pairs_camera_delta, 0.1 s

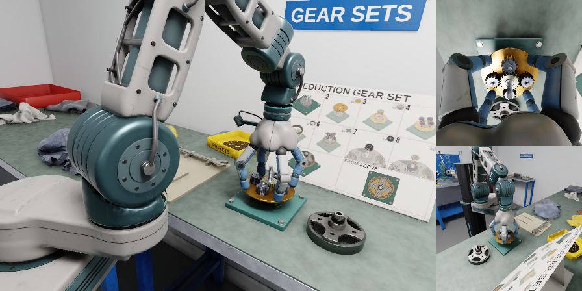R 122 87 647, -3 93 36, 99 -3 16, 97, tips 0 -58 157, 59 0 157, 0 58 158, -57 0 157. Base. Camera 371, 4 -93 -36

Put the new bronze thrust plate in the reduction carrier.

position x=-1 y=+0 z=+0 rotation rx=+0.0 ry=-0.3 rz=+0.1 grip=-15 thumb thumb_x=+0 thumb_y=-5 thumb_z=+1 index index_x=+0 index_y=+0 index_z=+1 middle middle_x=+0 middle_y=+0 middle_z=+1 ring ring_x=-1 ring_y=+0 ring_z=+1 | base forward=+0 left=+0 turn_left=+0.0
